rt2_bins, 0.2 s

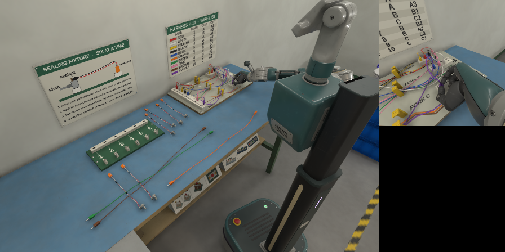R 668 -149 854, 43 57 -70, 82 -57 3, 0, tips 17 36 106, 19 57 109, 7 45 62, -10 43 56, -22 42 51. Base. Camera -376 672 1608, 68 -34 -65, -45 -89 -1

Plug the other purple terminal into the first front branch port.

0 129 127 123 128 128 128 254 128 128 128 128 128 128 128 128 128 128 128 128 128 128 128 128 128 128
